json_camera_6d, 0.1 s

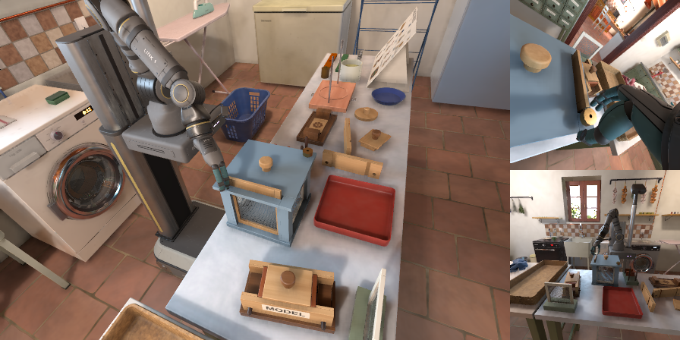R -87 22 683, 9 74 67, 37 60 -71, 50, tips 12 8 105, 20 71 106, 5 71 105. Base. Camera 659, -10 -73 -67
{"arm": {"position": [-0.087, 0.022, 0.683], "rotation": [0.926, -0.310, 0.214, 0.365, 0.602, -0.710], "gripper": 0.050, "thumb": [0.012, 0.008, 0.105], "index": [0.020, 0.071, 0.106], "middle": [0.005, 0.071, 0.105]}, "base": [0.000, 0.000, 0.000]}

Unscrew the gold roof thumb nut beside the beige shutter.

{"arm": {"position": [-0.088, 0.019, 0.680], "rotation": [0.926, -0.311, 0.213, 0.366, 0.609, -0.704], "gripper": 0.050, "thumb": [0.012, 0.007, 0.105], "index": [0.020, 0.071, 0.106], "middle": [0.005, 0.071, 0.106]}, "base": [0.000, 0.000, 0.000]}
